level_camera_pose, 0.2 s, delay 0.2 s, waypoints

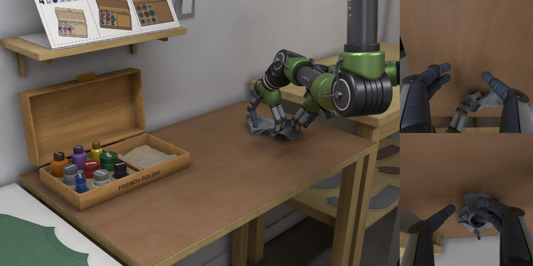R 357 665 1646, -28 91 30, -72 0 -69, 40, tips 0 -29 145, 12 28 146, -12 28 146. L 208 595 1465, 2 99 11, -72 -6 69, 57, tips 0 38 146, 12 -36 146, -12 -37 147. Base. Camera 1527, 0 39 92, 100 -1 0
R589666661472591530428500431040t500500500i500500500m500500500 L552649616502599511428494569057t500500500i500500500m500500500 B500500500

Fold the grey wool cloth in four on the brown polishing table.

R589670662472591529428500430040i500499500 L552649616502599511428494569058
